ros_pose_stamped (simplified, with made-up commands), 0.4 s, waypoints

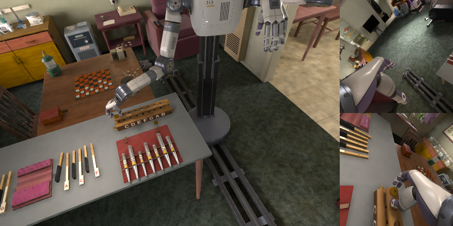R 436 -647 912, 0 -1 -100, -22 -98 1, 39, tips 11 21 123, 26 74 125, 6 75 125, -10 41 60, -21 40 54. L 571 88 1417, 0 0 -100, -100 0 0, 96, tips 15 12 123, 21 -106 124, 4 -106 125, -13 -107 122, -28 -104 102. Base. Camera 1267 -223 1816, -67 -7 -74, 1 100 -10
right_pose: {position: {x: 0.4361, y: -0.6468, z: 0.9118}, orientation: {x: 0.994, y: -0.109, z: 0.001, w: 0.003}}
right_gripper: {position: 0.0390}
right_thumb: {thumb_x: 0.0112, thumb_y: 0.0207, thumb_z: 0.1232}
right_index: {index_x: 0.0255, index_y: 0.0739, index_z: 0.1247}
right_middle: {middle_x: 0.0063, middle_y: 0.0754, middle_z: 0.1251}
right_ring: {ring_x: -0.0098, ring_y: 0.0411, ring_z: 0.0598}
right_little: {little_x: -0.0214, little_y: 0.0395, little_z: 0.0537}
left_pose: {position: {x: 0.5712, y: 0.0880, z: 1.4169}, orientation: {x: 0.707, y: -0.707, z: 0.000, w: 0.000}}
left_gripper: {position: 0.0960}
left_thumb: {thumb_x: 0.0151, thumb_y: 0.0120, thumb_z: 0.1231}
left_index: {index_x: 0.0211, index_y: -0.1057, index_z: 0.1242}
left_middle: {middle_x: 0.0040, middle_y: -0.1062, middle_z: 0.1253}
left_ring: {ring_x: -0.0125, ring_y: -0.1069, ring_z: 0.1215}
left_little: {little_x: -0.0281, little_y: -0.1044, little_z: 0.1022}
base: {forward: 0.0000, left: 0.0000, turn_left: 0.000}

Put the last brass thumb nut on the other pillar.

right_pose: {position: {x: 0.4361, y: -0.6468, z: 0.9318}, orientation: {x: 0.994, y: -0.107, z: -0.001, w: 0.005}}
right_gripper: {position: 0.0377}
right_thumb: {thumb_x: 0.0145, thumb_y: 0.0196, thumb_z: 0.1241}
right_index: {index_x: 0.0240, index_y: 0.0734, index_z: 0.1252}
right_middle: {middle_x: 0.0064, middle_y: 0.0737, middle_z: 0.1251}
right_ring: {ring_x: -0.0098, ring_y: 0.0411, ring_z: 0.0628}
right_little: {little_x: -0.0210, little_y: 0.0388, little_z: 0.0584}
left_pose: {position: {x: 0.5723, y: 0.0882, z: 1.4157}, orientation: {x: 0.707, y: -0.707, z: 0.000, w: 0.000}}
base: {forward: 0.0001, left: 0.0000, turn_left: 0.000}
